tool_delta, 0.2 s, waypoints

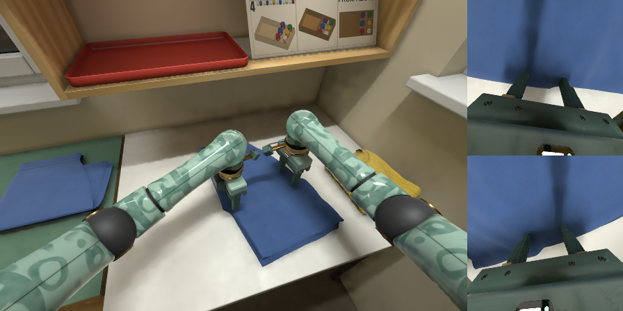R 180 530 421, 1 100 0, -40 1 92, 60. L -9 534 341, 0 100 0, 41 0 -91, 60. Base. Head 0 46. Camera 1322, 0 72 70, 100 0 0

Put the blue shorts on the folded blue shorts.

R500502510499500500500 L500500508 B500500500
